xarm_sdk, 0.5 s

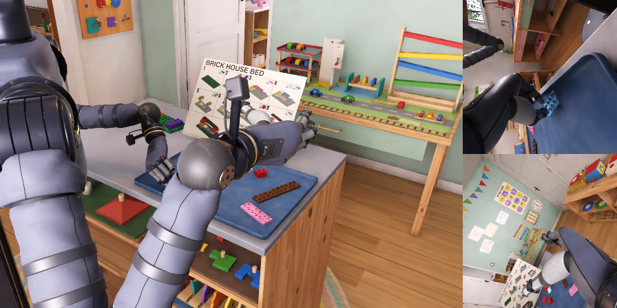R 443 -243 1174, 40 92 3, 90 -39 -19, 96, tips 15 -12 123, 21 106 124, 4 106 125, -13 107 122, -28 104 102. L 357 148 815, 50 -41 -77, 63 77 0, 1, tips 15 -35 124, 16 -58 125, 6 -44 74, -10 -40 66, -21 -39 59. Base. Camera 123 -782 1421, 36 80 -47, 92 -40 2
right.set_servo_cartesian([443.2, -242.6, 1173.5, -81.9, -78.9, -31.5])
right.set_gripper_position(850)
right.move_thumb(15.0, -12.0, 123.1)
right.move_index(21.1, 105.6, 124.2)
right.move_middle(4.0, 106.3, 125.3)
right.move_ring(-12.5, 106.7, 121.6)
right.move_little(-28.1, 104.4, 102.2)
left.set_servo_cartesian([357.2, 147.5, 815.2, 179.9, 40.0, 140.6])
left.set_gripper_position(10)
left.move_thumb(14.7, -34.8, 124.2)
left.move_index(16.0, -58.0, 125.3)
left.move_middle(6.3, -43.8, 74.2)
left.move_ring(-9.9, -40.0, 65.8)
left.move_little(-21.4, -39.1, 59.4)
base.move(0.0, 0.0, 0.0)

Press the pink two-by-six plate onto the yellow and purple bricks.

right.set_servo_cartesian([442.9, -242.3, 1173.7, -81.8, -78.9, -31.6])
left.set_servo_cartesian([368.8, 149.5, 804.0, 179.9, 40.0, 140.6])
left.set_gripper_position(8)
left.move_thumb(14.5, -35.5, 124.8)
left.move_index(15.7, -58.2, 125.5)
left.move_middle(6.3, -43.7, 74.2)
left.move_ring(-10.0, -40.0, 65.7)
left.move_little(-21.2, -39.2, 59.4)
base.move(0.0, 0.1, 0.0)
